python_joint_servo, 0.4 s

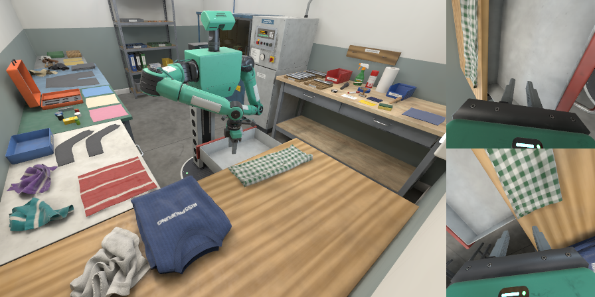R joints 104 43 -116 102 -83 73 -14, 587 -235 965, -1 -1 -100, 94 -35 -1, 51. L joints 4 24 -74 134 -35 -97 -23, 326 49 823, 73 0 -69, -69 0 -73, 25. Torso joints 662. Base. Camera 1239 -769 1555, -66 48 -58, 57 82 3
right.servo_j([1.810, 0.755, -2.019, 1.772, -1.448, 1.271, -0.251])
right.gripper.move(0.051)
left.servo_j([0.074, 0.416, -1.292, 2.333, -0.610, -1.699, -0.398])
left.gripper.move(0.025)
torso.move(0.662)
base.move(0.000, 0.000, 0.000)

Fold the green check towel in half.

right.servo_j([1.778, 0.665, -1.998, 1.617, -1.414, 1.275, -0.151])
left.servo_j([0.196, 0.428, -1.135, 2.271, -0.368, -1.640, -0.448])
left.gripper.move(0.031)
